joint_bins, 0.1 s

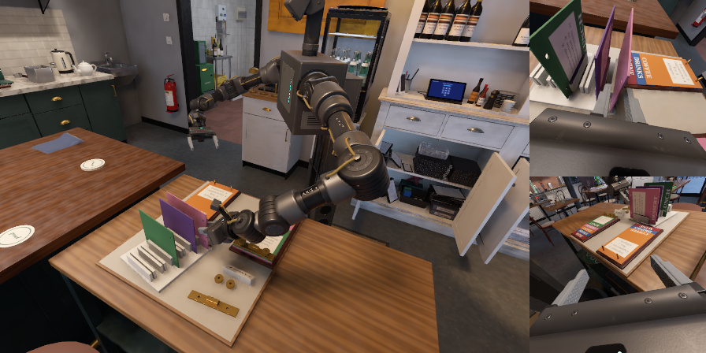R joints 59 35 -78 84 -44 37 -148, 506 -51 1004, -23 91 -35, 96 26 4, 110. L joints -11 81 -24 99 -10 22 -125, 472 481 970, 61 -59 -53, -69 -72 0, 24. Torso joints 860. Base. Camera 405 1101 1546, -15 -84 -52, -99 14 6

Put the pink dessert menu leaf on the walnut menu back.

128 128 128 128 128 128 128 255 129 128 128 128 128 128 128 56 128 128 128 128
